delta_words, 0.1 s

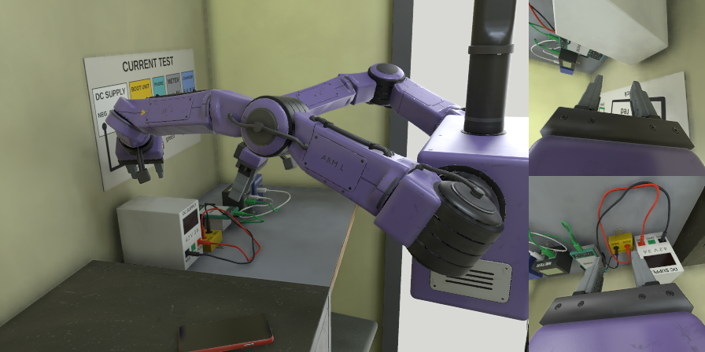R -77 360 1073, -42 90 14, -30 0 -95, 50. L -288 289 1038, -10 71 70, -99 -4 -10, 50. Base. Camera 512, -1 29 96, 100 5 0

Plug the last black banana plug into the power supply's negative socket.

R right 1 up 1 L right 0 B500500500
